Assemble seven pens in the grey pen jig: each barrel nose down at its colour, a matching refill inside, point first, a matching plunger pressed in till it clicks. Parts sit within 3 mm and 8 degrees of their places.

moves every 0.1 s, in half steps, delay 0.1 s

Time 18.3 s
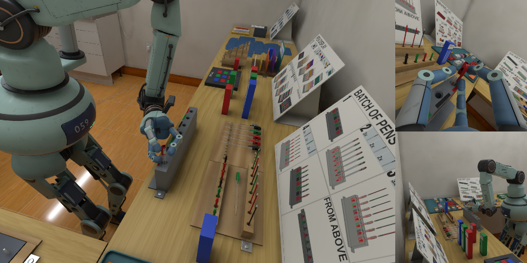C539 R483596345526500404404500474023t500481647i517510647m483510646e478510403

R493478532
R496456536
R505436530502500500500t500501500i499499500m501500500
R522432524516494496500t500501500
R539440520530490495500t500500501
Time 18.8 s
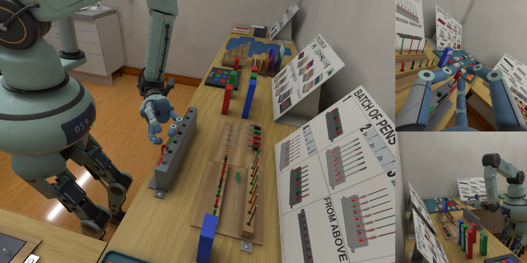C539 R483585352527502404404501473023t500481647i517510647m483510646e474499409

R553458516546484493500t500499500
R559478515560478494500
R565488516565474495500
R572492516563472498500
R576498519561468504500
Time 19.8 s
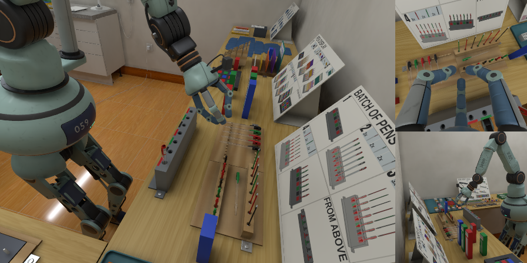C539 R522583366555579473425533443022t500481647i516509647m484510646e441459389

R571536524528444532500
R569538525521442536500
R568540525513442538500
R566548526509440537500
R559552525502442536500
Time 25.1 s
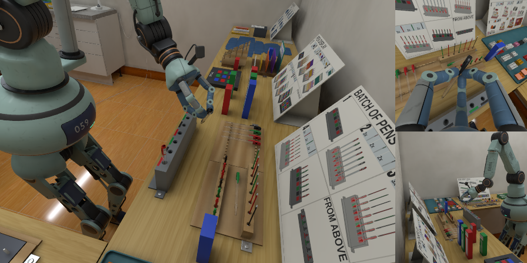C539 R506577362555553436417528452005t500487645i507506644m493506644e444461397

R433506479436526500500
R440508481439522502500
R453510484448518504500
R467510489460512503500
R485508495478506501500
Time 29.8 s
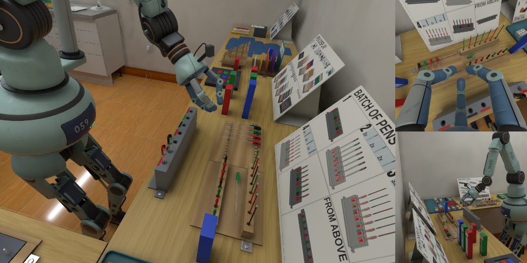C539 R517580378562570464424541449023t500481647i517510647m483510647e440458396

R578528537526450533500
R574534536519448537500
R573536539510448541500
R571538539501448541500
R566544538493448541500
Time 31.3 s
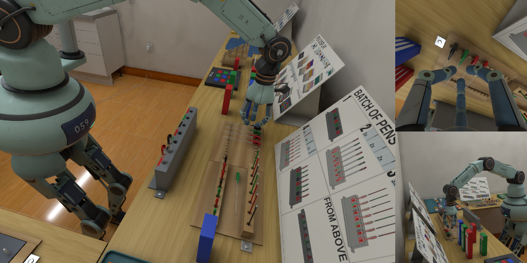C539 R554608401499600500475500403023t500481647i517510647m483510647e477505398

hold
hold
R500520500
R500540500
R500542500
R500532500
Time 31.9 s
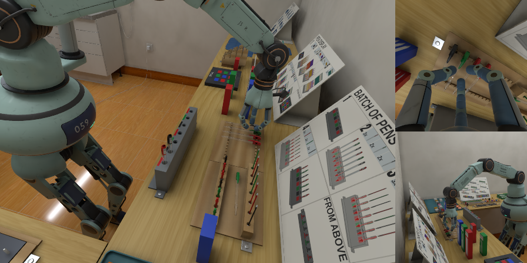C539 R554614401500600500475500403023t500481647i517510647m483510647e478507398

R500528500
R500526500
R500516500
hold
hold
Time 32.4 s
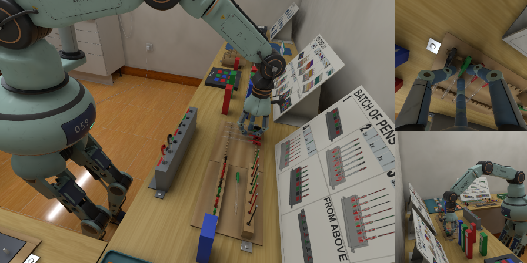C539 R554620401500600500475500403023t500481647i517510647m483510647e479512398

Rt500505500i495497500m505497500
hold
Rt500505500m506497499
Rt500501499i497498498m503498498
Rt500505497i494496496m506496496
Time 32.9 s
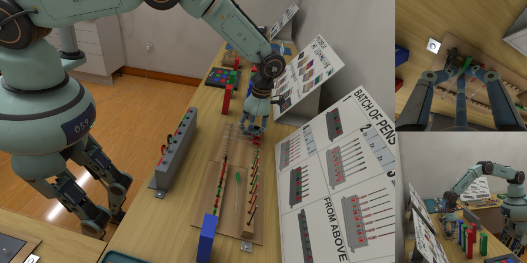C539 R554620401500600500475500403015t500485647i513508647m487508647e479512398

Rt500507496i491494494m509494494
hold
Rt500508497
Ri496496498
Rm504496498
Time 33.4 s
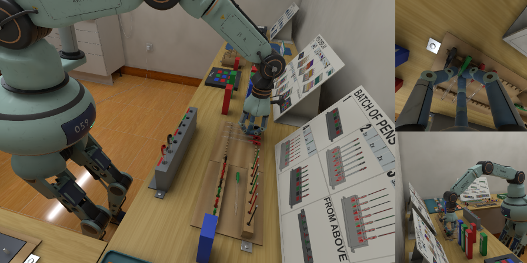C539 R554620401500600500475500403007t500485646i507506643m493506644e479512398

hold
R500496500
R500478498
R498456499501500498500
R490440494506506492500t500507497i496496498m504496498
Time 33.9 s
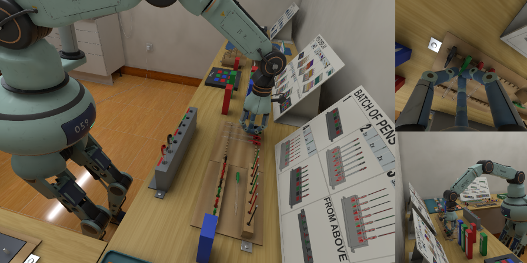C539 R554616400500600500475500403005t500486646i507506644m493506644e479511398

R479436490511514487500
R465430481518528473500
R449430475522540462500t500505498i498497499m502497499
R440428471519546457500
R436432472512550454500
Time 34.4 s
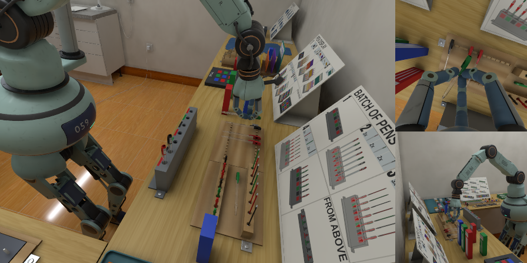C539 R546598396526596511455522414005t500487646i507506645m493506645e466484392

R429440469500552457500
R424446466490550459500
R422454467483548461500
R419468459476546467500
R419476459469542472500
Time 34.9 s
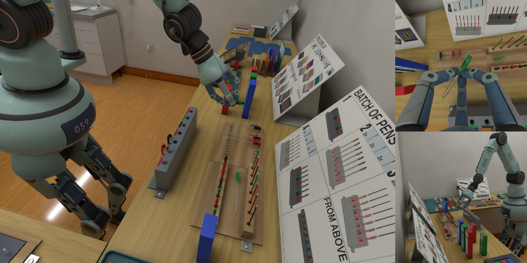C539 R528581387562577485433542438005t500487646i507506645m493506645e443460393

R422482463462538476500
R424490464455536482500
R424496464448534488500
R426502466441530493500
R431508467436528497500
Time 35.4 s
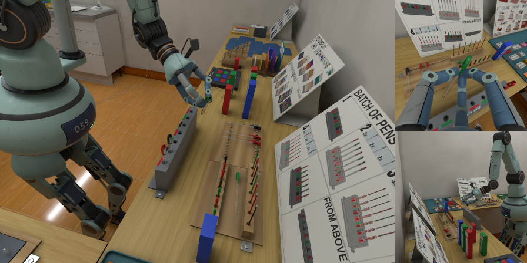C539 R505576374562549438421532447005t500487646i507506645m493506645e443460402

R437510469434526499500
R442510472435524503500
R454508480445520503500
R466508485457516502500
R484508493476508502500
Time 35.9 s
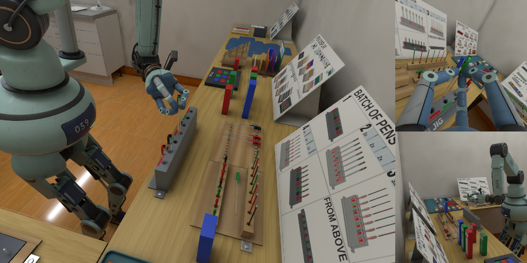C539 R489576365545506411411504455005t500487646i507506645m493506645e463482416

R498506499
R502504500498502500500
hold
R500502502
hold
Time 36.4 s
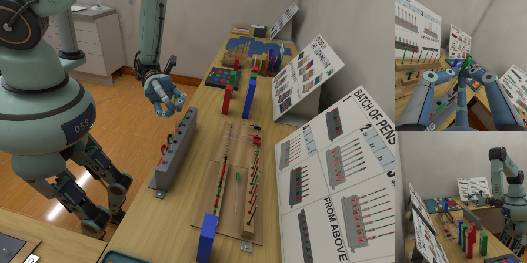C539 R488576365543500410410500457005t500487646i507506645m493506645e467489417

hold
hold
R500510502502500500500
R501522504504500499500
R500528502
R500530500502500500500
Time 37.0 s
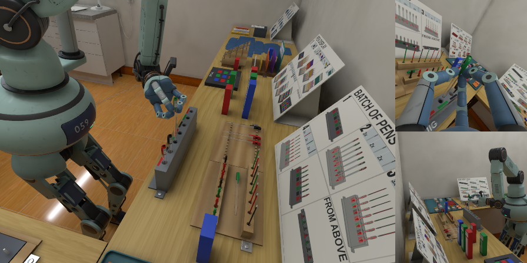C539 R488579365543501410410500457005t500487646i507506645m493506645e468491418

R502536500
R502540500
R500544498
R500546498
R500544498
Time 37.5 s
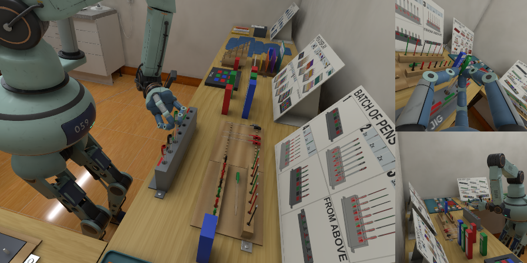C539 R488589365542501409409501458005t500487646i507506645m493506645e473501420

R501538498
R501524498t500502499i500498499m499498500
Rt500497500i505501501m493501501
Rt500494500i508503501m489503502
Rt500493501i508504502m488504503
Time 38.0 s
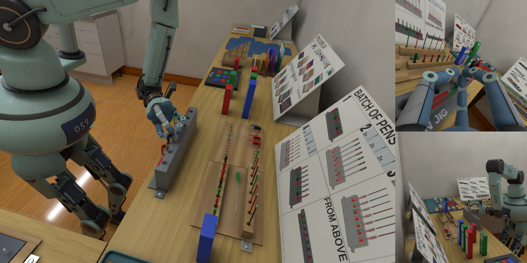C539 R487596365543501410410501457006t500487646i509506645m494506644e475509421

Ri508504501m490504502
Ri504502501m496502501
Rt500499500i501500500
Rt500501500
hold
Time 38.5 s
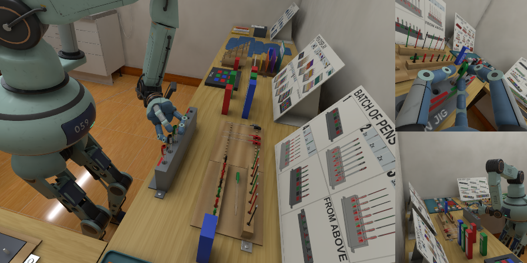C539 R488596365543502410410501457024t500480647i518510647m483510647e475509420

hold
Rm499499500
hold
R496496509
R489486523
R489468531
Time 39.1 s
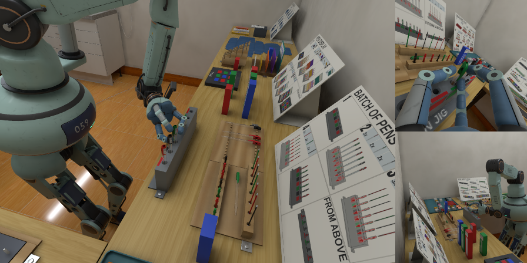C539 R487596365543502410410501457023t500481647i517510647m483510647e475509421

R495446530m501500500
R507436523508498500500
R529434518520494499500
R546446512537490500500
R552468504553488500500
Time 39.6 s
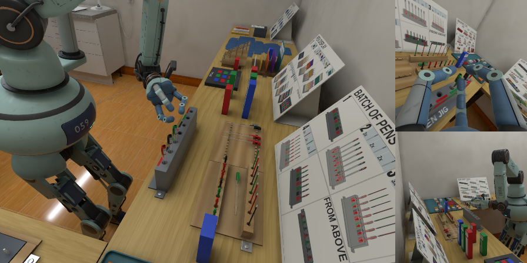C539 R489582373545508411411504455023t500481647i517510647m483510647e466490424

R558482501562484500500
R564490503562480502500
R573496506563476508500
R579502506562470512500
R582506508555464516500
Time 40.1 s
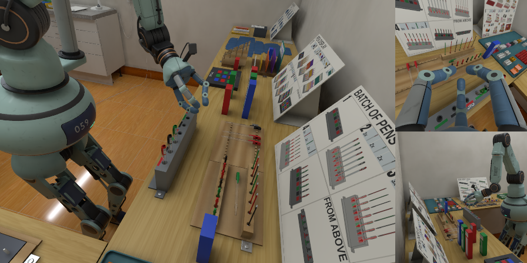C539 R506579375556553436417528451023t500481647i517509647m483510647e446463405

R584514509550458521500
R583522512544454529500
R578530510536450533500
R575534511528446532500
R571538512521446536500
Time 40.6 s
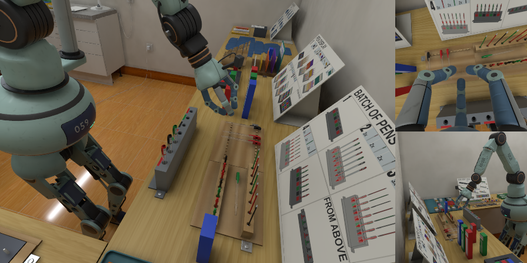C539 R528585379554583488432535436023t500481647i517509647m483509647e444461390

R570540517513444538500
R563546516507444537500
R559550515502446534500
R550552513496448534500
R537556510494462526500
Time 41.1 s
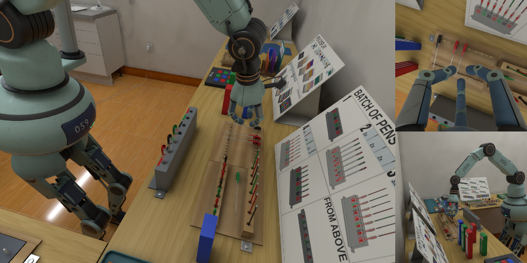C539 R545597384519597517461524411023t500481647i517509647m483509647e464483384

R525558509497482513500
R514542505
R504518501
R500504500
hold
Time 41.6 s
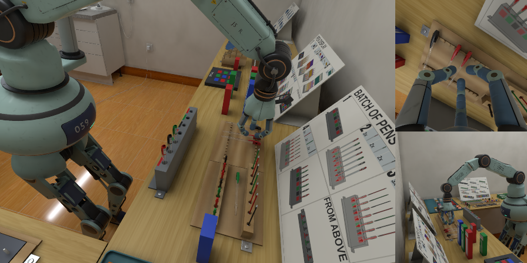C539 R551608386504598517475517405023t500481647i517509647m483510647e474500385

hold
hold
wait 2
R500522500
R500540500
R500542500
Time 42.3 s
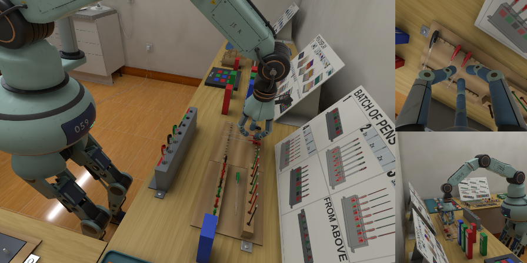C539 R550610386504598517475518405023t500481647i517509647m483509647e475501384

R500532500
R498528500
R500524500
R500516500
hold
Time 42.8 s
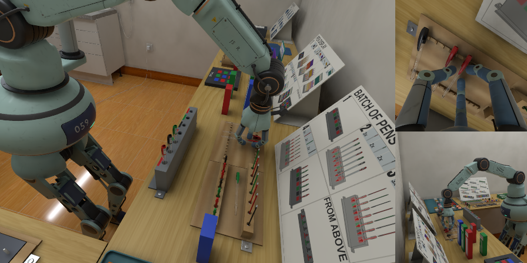C539 R550619386504598517475518405023t500481647i517509647m483510647e477507384

hold
Rt500506500i497499501m504498500
hold
Rt500506500i496499501m504498500
Rt500502499i498500499m501499499
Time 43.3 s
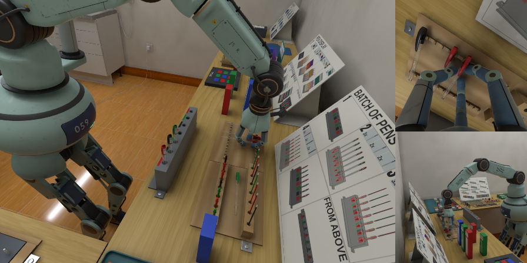C539 R550620386504598517475518405017t500484647i515508647m485508647e477507384

Rt500505497i495497497m505497497
Rt500508495i492494494m508494495
Ri491494495m509494495
Rt500508496
hold
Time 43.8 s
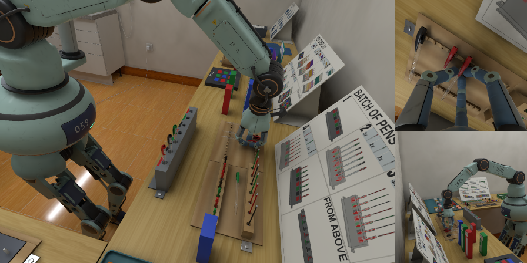C539 R550620386504598517475518405009t500486646i510507644m491507644e477507384

hold
R500480500
R500458500500502500500
R494446499501504496500
R487444499502510491500
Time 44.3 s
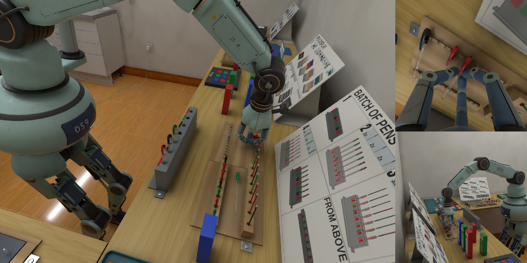C539 R550616386505598517475518405007t500486646i508507644m492507644e476504384

R474438496504526481500
R462438495503542470500
R454436494502548463500
R450438495497550462500
R443440495489550461500
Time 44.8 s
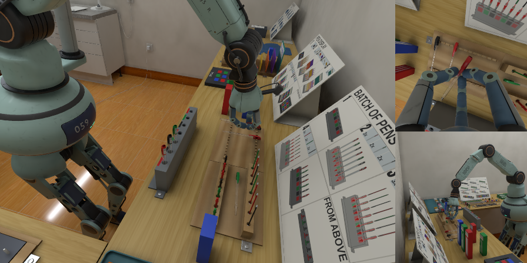C539 R544599385531594514454528416007t500486646i508507644m492507644e462479385

R439446496483548463500
R433450493477546464500
R426460491473544465500
R424468489467542471500
R424472491461538474500
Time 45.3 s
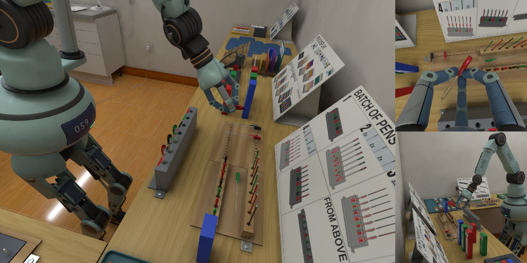C539 R527583382561576479432536436007t500486646i508507644m492507644e444461394

R422480491454534478500
R422488491448530481500
R426496492443526486500
R433500493440522489500
R437504494437518494500
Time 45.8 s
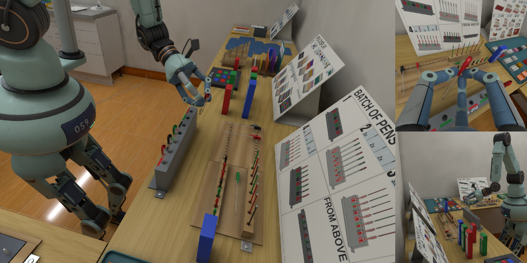C539 R505577377561544434421525445007t500486646i508507644m492507644e448465408

R441508495437516496500
R456510496448512498500
R469510497461508499500
R484506500477506499500
R496504501
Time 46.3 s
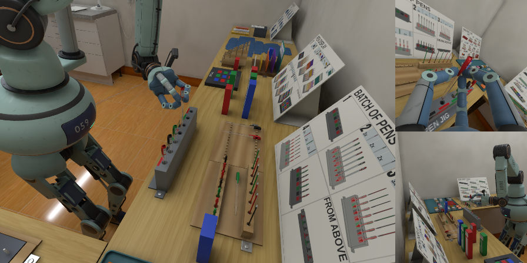C539 R491576375552503415415501448007t500486646i508507644m492507644e464487424

hold
hold
hold
hold
hold
R501512498
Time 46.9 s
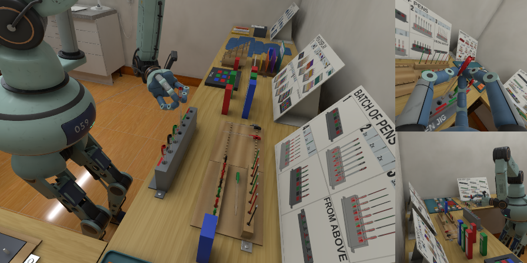C539 R490576375551500414414500449007t500486646i508507644m492507644e465489425

R501522498
R501528498
R502530500
R500534500
R500540500
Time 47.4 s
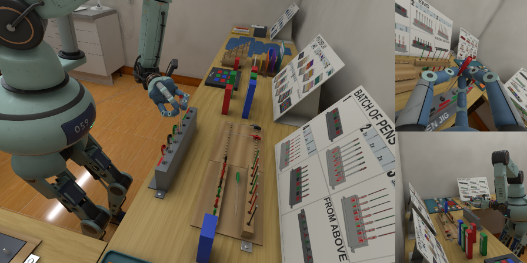C539 R490583374551500414414500449007t500486646i508507644m492507644e468495425

R500544502
R500546502
R499544502
R498538500i497496498m503496498
R500522500t500505498i500498499m500498499
